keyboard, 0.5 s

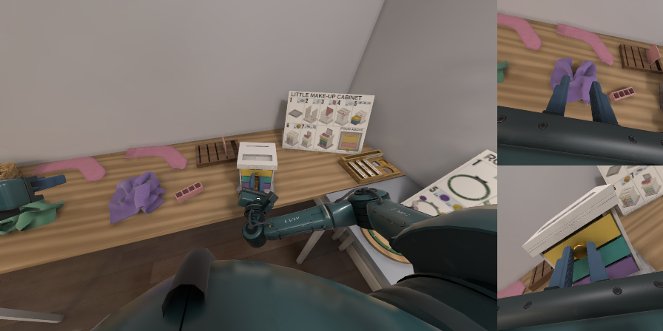R 29 463 411, 5 0 100, 94 34 -5, 20. L -455 288 246, -13 56 82, 99 -1 16, 30. Base. Head -15 44. Camera 587, 0 69 72, 100 0 0

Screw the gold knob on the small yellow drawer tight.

R> i3 j58 x6
